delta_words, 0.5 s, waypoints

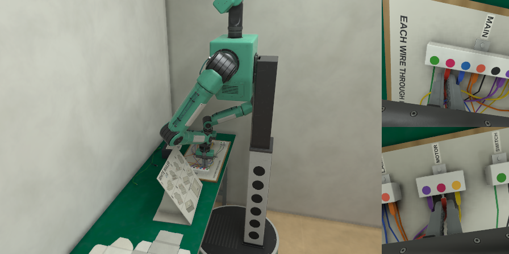R 110 973 1857, 7 97 25, 96 0 -28, 6. L 65 970 1543, 1 100 3, -96 0 27, 6. Base. Camera 990, -1 41 91, 100 3 0

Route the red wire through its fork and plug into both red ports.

R right 1 down 3 away 2 tipaway 1 close 6 L away 1 tipaway 0 close 6 B500500500
